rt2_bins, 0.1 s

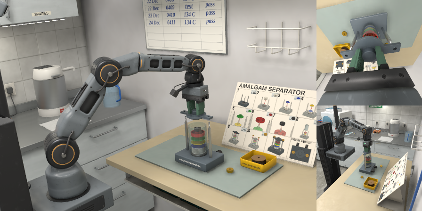R 557 -196 237, 0 0 -100, -3 100 0, 32. Base. Camera -457 -1121 690, 63 72 -29, 73 -68 -9

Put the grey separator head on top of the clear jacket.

0 128 128 128 128 128 128 194 128 128 128
